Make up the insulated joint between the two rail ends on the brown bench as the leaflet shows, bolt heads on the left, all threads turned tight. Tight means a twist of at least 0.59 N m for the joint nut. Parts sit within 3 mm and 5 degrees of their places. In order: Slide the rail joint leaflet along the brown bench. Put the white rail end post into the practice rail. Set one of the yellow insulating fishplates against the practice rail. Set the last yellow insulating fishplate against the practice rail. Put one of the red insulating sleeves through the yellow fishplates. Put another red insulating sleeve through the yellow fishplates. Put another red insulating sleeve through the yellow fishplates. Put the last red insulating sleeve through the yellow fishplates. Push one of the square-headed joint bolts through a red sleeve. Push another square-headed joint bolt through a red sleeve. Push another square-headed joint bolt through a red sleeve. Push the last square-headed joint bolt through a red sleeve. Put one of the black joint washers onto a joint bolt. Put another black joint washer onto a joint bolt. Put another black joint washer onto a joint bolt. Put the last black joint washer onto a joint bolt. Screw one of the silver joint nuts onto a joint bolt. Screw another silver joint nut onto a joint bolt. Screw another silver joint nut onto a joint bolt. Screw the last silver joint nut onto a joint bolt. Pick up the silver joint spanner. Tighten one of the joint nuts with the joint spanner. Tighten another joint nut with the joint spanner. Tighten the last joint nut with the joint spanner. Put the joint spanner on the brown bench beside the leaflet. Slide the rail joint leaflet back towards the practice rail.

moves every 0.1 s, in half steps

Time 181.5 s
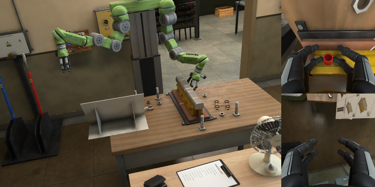C529 R343677683503598480517479404054t518465647i518535647m482535647r482465647e396645742 L570761716457590493514499401049t519532646i518468646m482479645r482522645e553709783

Lt500499500i500501500
L504500502m500493501r500507500
L521500506m500492501r500507501
L537500508m500492501r500507501
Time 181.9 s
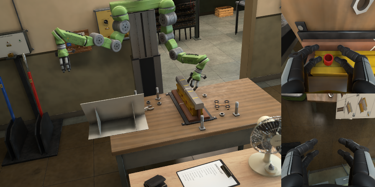C529 R343677683503598480517479404054t518465647i518535647m482535647r482465647e396645742 L571761716457590494514499401047t519532646i518468646m482474645r482527646e553709783

L533500507m500495501
hold
hold
L500498502
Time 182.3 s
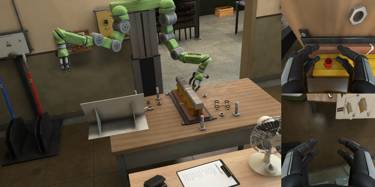C529 R344677683503598480517479404054t518465647i518535647m482535647r482465647e396645742 L575761717457590494514499401047t519532646i518469646m482469646r482531646e555708782

hold
hold
hold
L500500500
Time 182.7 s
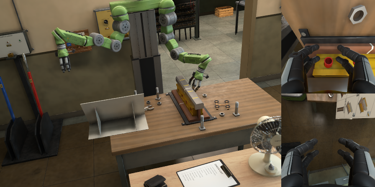C529 R343677683503598480517479404054t518465647i518535647m482535647r482465647e396645742 L575761717457590494514499401047t519532646i518469646m482469646r482531646e555708782

hold
hold
hold
L506502484498496518500
L509506471497492534500
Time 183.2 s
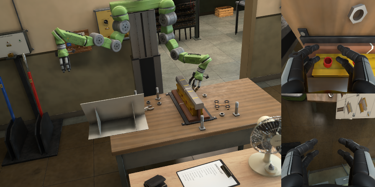C529 R343677683503598480517479404054t518465647i518535647m482535647r482465647e396645742 L575761715454588493514500401047t519532646i518469646m482469646r482531646e556708780

L501504474497494528500
L483500488
L472498497
L470498499
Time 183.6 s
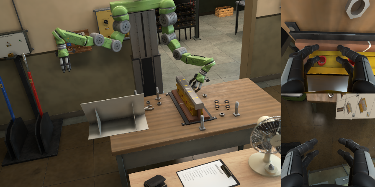C529 R344677683503598480517479404054t518465647i518535647m482535647r482465647e396645742 L572761711444582491517500401047t519532646i518469646m482468646r482531646e559707777

L480498500
hold
hold
hold
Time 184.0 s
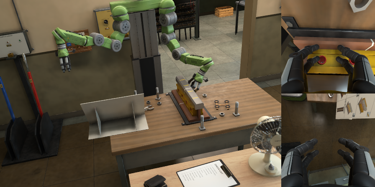C529 R344677683503598480517479404054t518465647i518535647m482535647r482465647e396645742 L570761711444582490518500402047t519532646i518469646m482468646r482531646e558707778

Lr500501501
Lr500502501
L502496502i500501500m500501500r500500501
L524486504r500501501
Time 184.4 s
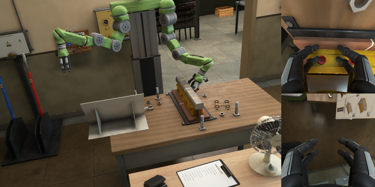C529 R344677683503598480517479404054t518465647i518535647m482535647r482465647e396645742 L570761711444582490517500402047t519532646i518469646m482468646r482531646e558707778

L544466506500500500500
L530432497503500494500
L501402486505500490500
L474388477503500486500
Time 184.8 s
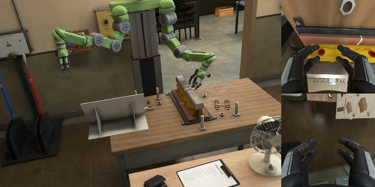C529 R343677683503598480517479404054t518465647i518535647m482535647r482465647e395645742 L575749710447584491518501402046t519531646i518469646m482469646r482531647e560701776

L458390476503496486500
L432408479505492488500
L407428483507490491500
L389460487509488493500
